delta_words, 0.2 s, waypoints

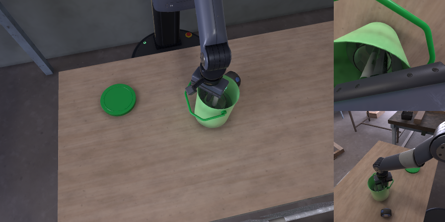R 117 712 405, 1 100 1, -83 0 56, 12. Camera 807, -3 90 44, 100 3 0

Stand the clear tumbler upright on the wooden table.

R right 1 near 1 tipleft 1 close 3
